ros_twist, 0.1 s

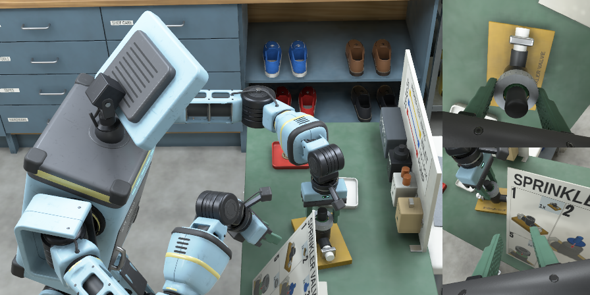R 477 -95 259, 44 46 -77, 72 -70 -1, 42. L 577 124 99, -1 0 -100, -95 -32 1, 58. Base. Camera 699 -1218 1501, -21 73 -65, 97 23 -5

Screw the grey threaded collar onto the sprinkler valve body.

right_twist: {linear: {x: 0.000, y: 0.000, z: 0.000}, angular: {x: 0.00, y: 0.00, z: 0.00}}
right_gripper: {position: 0.042}
left_twist: {linear: {x: -0.001, y: 0.000, z: -0.018}, angular: {x: 0.00, y: 0.00, z: 0.00}}
left_gripper: {position: 0.048}
cmd_vel: {linear: {x: 0.000, y: 0.000}, angular: {z: 0.00}}
